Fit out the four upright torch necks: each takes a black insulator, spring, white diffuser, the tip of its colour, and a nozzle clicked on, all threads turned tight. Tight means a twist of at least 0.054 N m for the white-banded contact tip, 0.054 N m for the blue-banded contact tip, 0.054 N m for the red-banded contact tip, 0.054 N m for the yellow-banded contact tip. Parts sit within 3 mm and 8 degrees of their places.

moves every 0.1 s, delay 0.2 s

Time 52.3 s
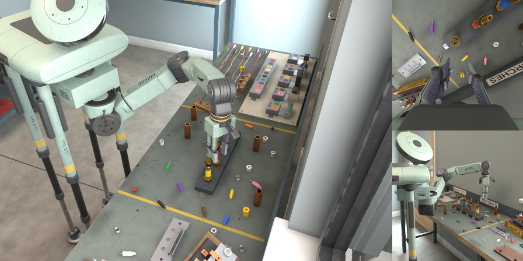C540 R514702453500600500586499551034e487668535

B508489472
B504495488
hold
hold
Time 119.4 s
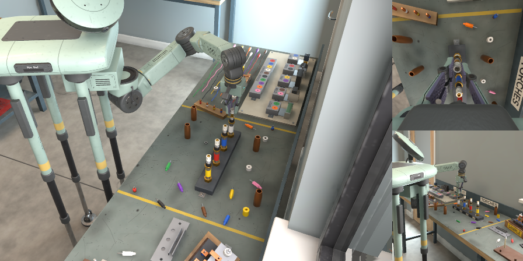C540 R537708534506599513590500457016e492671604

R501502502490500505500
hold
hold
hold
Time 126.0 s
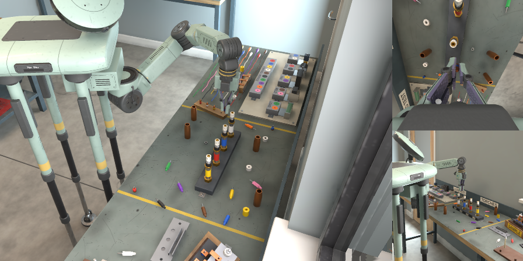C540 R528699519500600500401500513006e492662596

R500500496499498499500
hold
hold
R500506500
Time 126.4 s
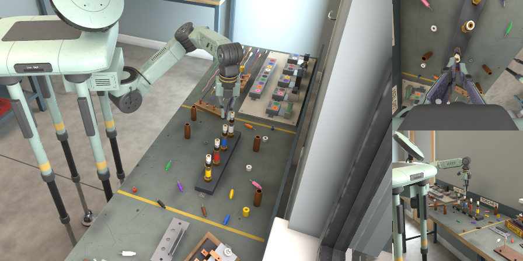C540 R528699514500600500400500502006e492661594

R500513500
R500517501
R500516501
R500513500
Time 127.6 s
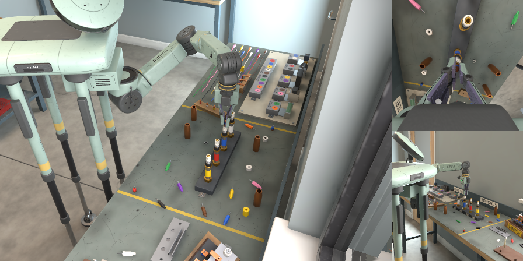C540 R528708514500600500411500546006e496668596

R500501500500561500500
R501501500500559500500e506511498
R501501500500560500500e501503500
R501501500500560500500e500501500
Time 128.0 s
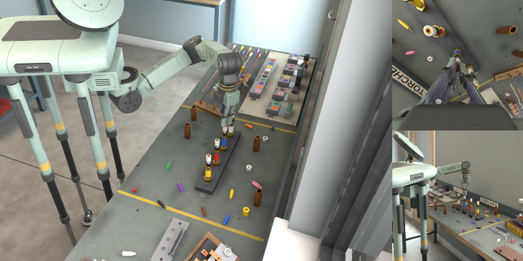C540 R528708514500600500480500598006e500676595

R501501500500560500500e499499501
R500501500500559500500e501502500
R500501500500560500500e500499500
R500501500500560500500e500500500
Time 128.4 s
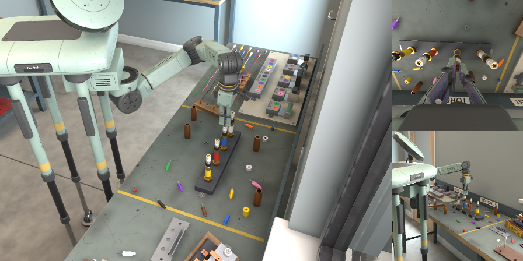C540 R528708514500600500564500577006e501676595

R500501499500559500500e500500500
R500501499500560500500e499499500
R500501499500561500500e501501499
R500501499500559500500e500499500
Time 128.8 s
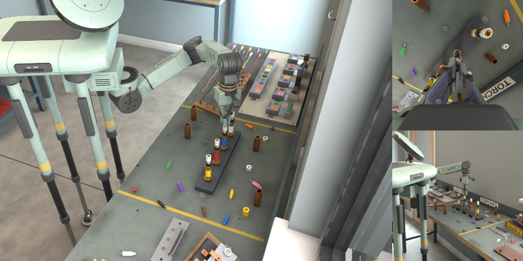C540 R529708514500600500599500511006e500676595

R500501500500559500500e502504500
R500502500500559500500e500501500
R499502500500559500500e501502499
R499502500500560500500e500499500
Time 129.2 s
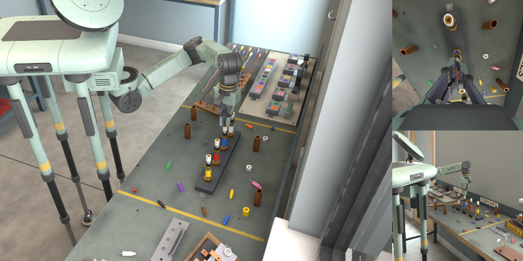C540 R529708514500600500572500430006e501676594

R499502500500559500500e500499500
R499502500500560500500e500500500
R499502500500559500500e499499500
R499502500500559500500e501503500
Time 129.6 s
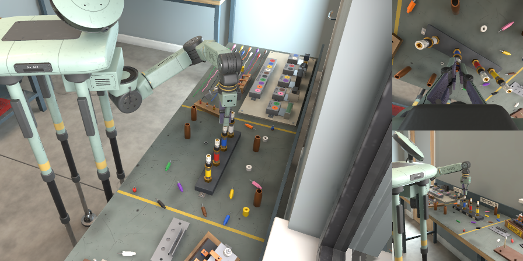C540 R528708513500600499491499400006e501676595

R499502500500560500500
R500502500500557500500e503506499
R500502500500534500500
R500502500500512500500e498496501
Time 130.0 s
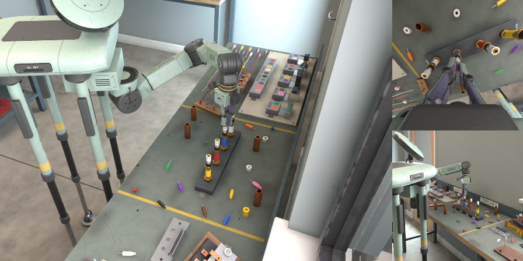C540 R528708514500600499418499443006e502678594

hold
hold
R500502500500499500512
hold
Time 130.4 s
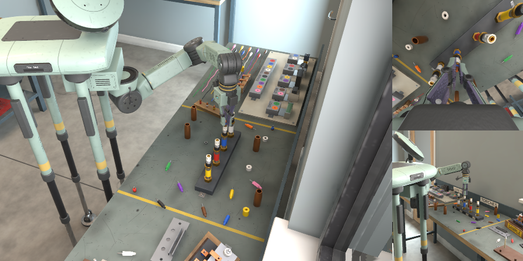C540 R528708514500600500412500452006e501677595

hold
hold
R500499500500496500500
R500499500500476500500
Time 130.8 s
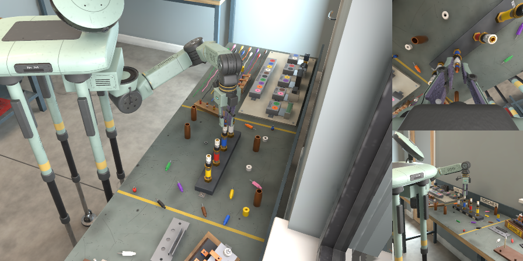C540 R528708514500600500413500451018e501677595

R500500499500453500500
R500500500501442500500
R501499500500440500500
R501499500500441500500e492487501
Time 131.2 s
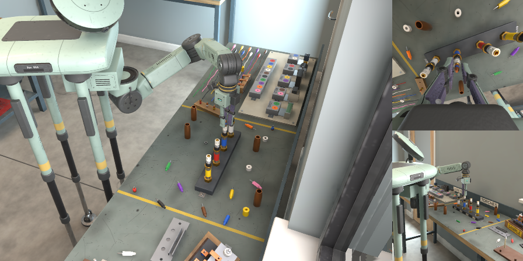C540 R528708513500600500453500412018e498671595

R501500500500439500500e498497500
R501500500500439500500e499499500
R501500500500439500500e501501500
R500500501500440500500e501502501
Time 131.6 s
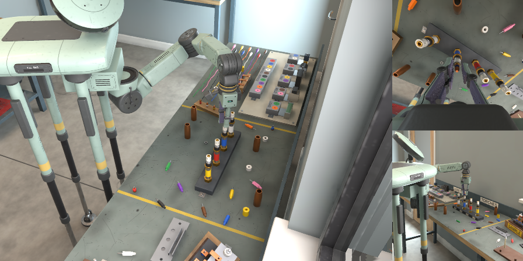C540 R528708513500600500548500413018e496668595

R500500500500440500500e500500501
R501500500500441500500e500501501
R500500501500440500500e500501501
R500500501500441500500e499500501
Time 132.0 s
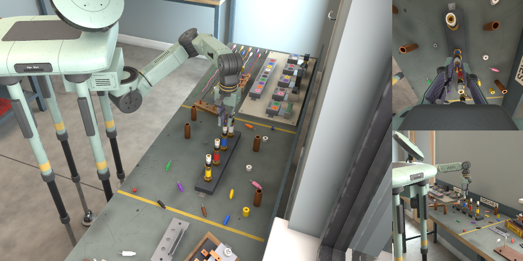C540 R529708514500600500596500472018e496668595

R500500501500440500500e499500501
R500500501500439500500e498497501
R500500501500439500500e499499501
R499499500500441500500e501501500
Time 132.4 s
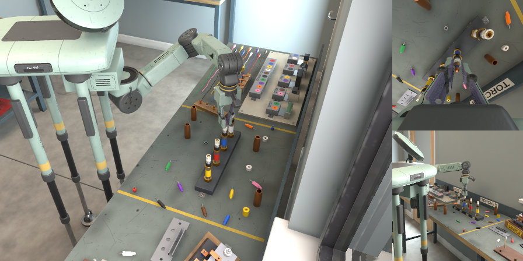C540 R529708514500600500582500557018e496668596

R499500500500441500500e500501500
R499500500500439500500e501502500
R499500500500439500500e500500500
R499500500500439500500e499498500
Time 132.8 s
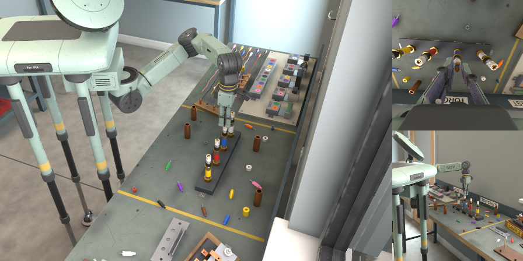C540 R528708514500600500497500600018e496668596

R500500500500440500500e501502500
R500500500500440500500e500499499
R500500499500439501500e500498499
R499500499500440500500e495491499
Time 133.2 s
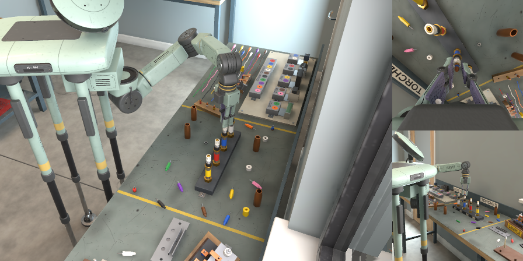C540 R528708514500600500420500561018e496668596

R499500499500445500489
R500500500500463500500
R500499500500482500500
R500500500500494500500
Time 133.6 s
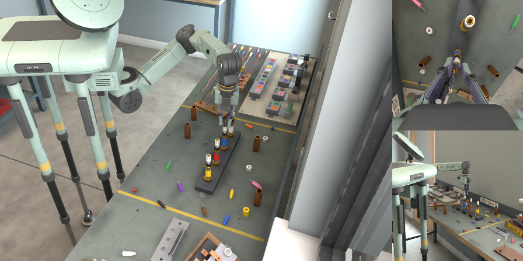C540 R528708514500600500400500498010e492662595

hold
hold
R500500500500501500497
hold
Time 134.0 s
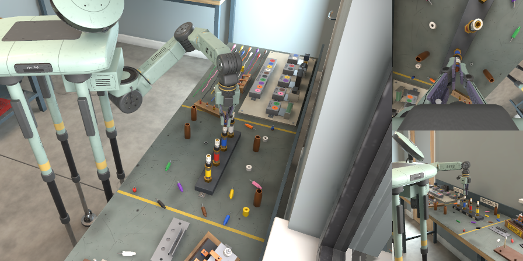C540 R528708514500600500400500495007e492662595

hold
R500500500500524500500
R500500501500549500500
R500500501500560500500e517528501
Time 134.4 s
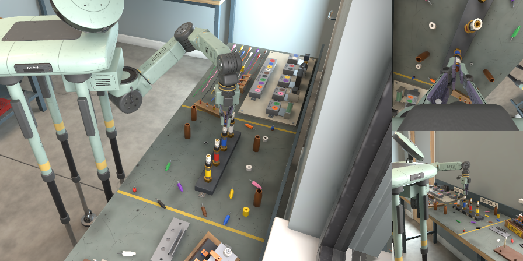C540 R528708514500600500400500509006e493663595

R500500501500560500500
R500500500500560500500
R500500500500560500500e508515498
R500500500500559500500e504509499
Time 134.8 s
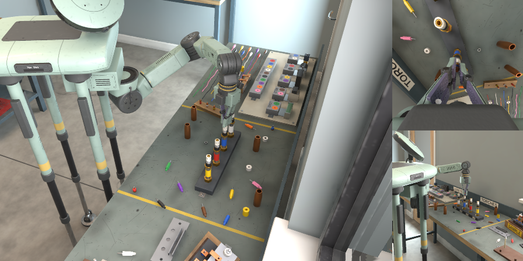C540 R528708514500600500445500583006e499674595

R501500500500561500500e500501500
R501500500500560501500e501501500
R501500500500559500500e500499500
R500500500500559500500e499499501
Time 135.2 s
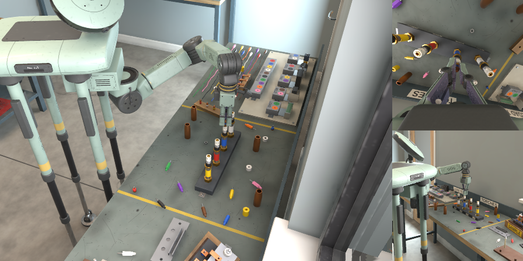C540 R528708514500600500531500595006e500676595

R500500500500560500500e500500500
R500500500500560500500e501502499
R500500499500560500500e502503499
R500500499500559501500e500499499
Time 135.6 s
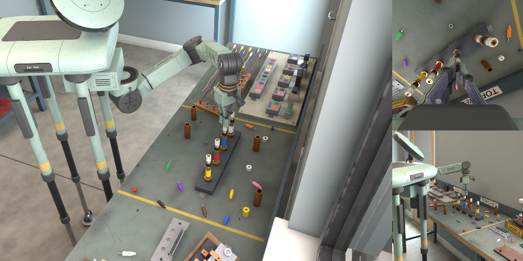C540 R529708514500600500593500536006e500676595

R500500499500560500500e501501499
R500500500500561500500e499499501
R500500500500561500500e500500500
R499500500500560500500e500499500
